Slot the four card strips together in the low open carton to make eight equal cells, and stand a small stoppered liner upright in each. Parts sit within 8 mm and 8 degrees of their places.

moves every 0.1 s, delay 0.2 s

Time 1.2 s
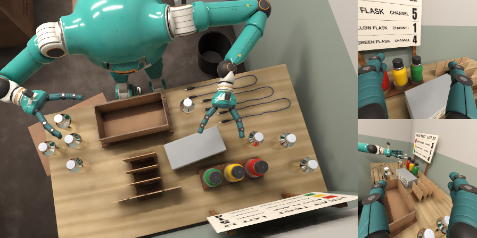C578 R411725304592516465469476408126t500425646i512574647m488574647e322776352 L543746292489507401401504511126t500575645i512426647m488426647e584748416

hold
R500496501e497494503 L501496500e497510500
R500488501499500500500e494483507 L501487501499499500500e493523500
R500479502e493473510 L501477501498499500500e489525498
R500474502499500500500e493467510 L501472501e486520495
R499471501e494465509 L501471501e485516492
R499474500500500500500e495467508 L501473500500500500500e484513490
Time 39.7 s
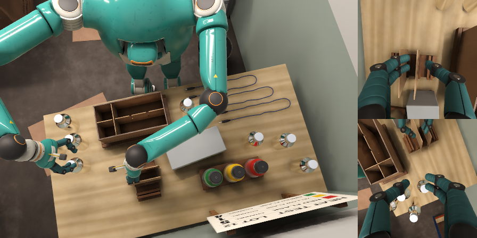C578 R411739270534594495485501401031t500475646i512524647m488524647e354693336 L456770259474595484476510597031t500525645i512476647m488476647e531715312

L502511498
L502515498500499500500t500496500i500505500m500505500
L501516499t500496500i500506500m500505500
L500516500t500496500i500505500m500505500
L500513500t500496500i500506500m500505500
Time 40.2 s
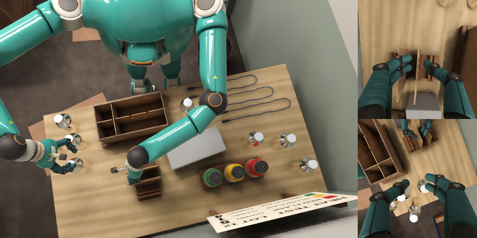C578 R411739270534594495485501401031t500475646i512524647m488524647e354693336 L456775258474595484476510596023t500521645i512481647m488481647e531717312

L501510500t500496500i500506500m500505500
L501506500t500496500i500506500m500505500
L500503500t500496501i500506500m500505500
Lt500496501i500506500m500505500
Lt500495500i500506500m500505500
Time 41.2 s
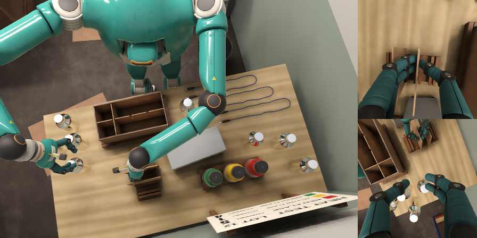C578 R411739270534594495485501401031t500475646i512524647m488524647e354693336 L456780258474595484475510596000t500511646i512494647m488493647e531721313

L500496500
L500491500
L500479500
L500468500
L501457500
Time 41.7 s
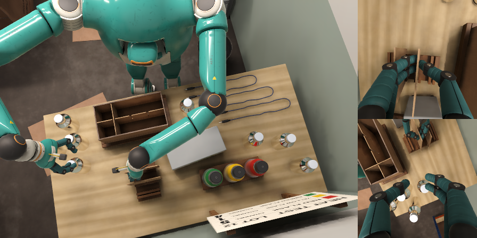C578 R411739270534594495485501401031t500475646i512524647m488524647e354693336 L456777258474595484475510596000t500509645i512495646m488495646e531720313

L501451503501499500500
L502454510500497500500
L504462517500494500500
L505475520500489500500
L504485520500484500500
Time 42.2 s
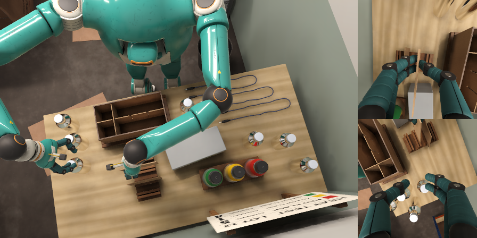C578 R411739270534594495485501401031t500475646i512524647m488524647e354693336 L457754261474595483472510596000t500509645i512495646m488495646e534707312

L504492522501482499500
L504495524501481500500
L505497527500481500500
L506499529500482500500
L506499529500482500500
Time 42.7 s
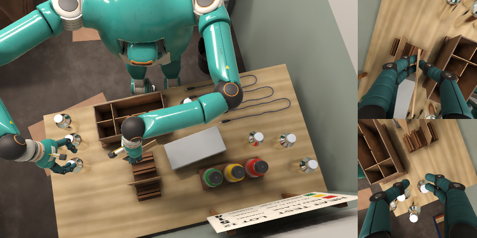C578 R411739270534594495485501401031t500475646i512524647m488524647e354693336 L460747274481595476444509582000t500509645i512495646m488495646e540701313

L505500529500481500500
L505500529500481500500
L505500529501481500500
L506499529501481500500e497491500
L506500529501481500500e495490500
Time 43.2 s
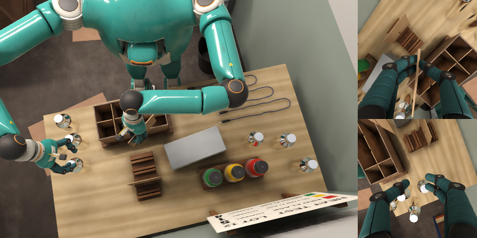C578 R411739270534594495485501401031t500475646i512524647m488524647e354693336 L464747292491595471417509555000t500509645i512495646m488495646e543697314

L505500529500482500500
L504499528500483500500
L504500523501485500500
L503500516501489500500
L502500508
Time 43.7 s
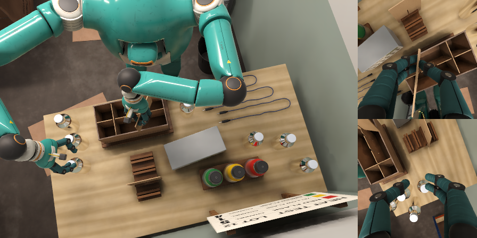C578 R411739270534594495485501401031t500475646i512524647m488524647e353693336 L467747306501595470404509527000t500509645i512495646m488495646e541694314

hold
L500500500500499500500
hold
hold
R514506496499497500500 L501506504500498500500
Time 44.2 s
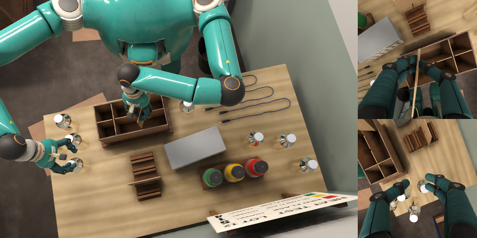C578 R411739270534594495485501401031t500475646i512524647m488524647e353693336 L468747309503595470402509520000t500509645i512495646m488495646e540693314

R529513492498495501500 L503512508500497501500
R541519490498494501500 L503516505500498501500
R547521488498494501500e529507475 L502516501500498501500
R548522488498494501500e533507475 L501513501500496501500
R548521487497493501500e535509476 L502509501500493500500
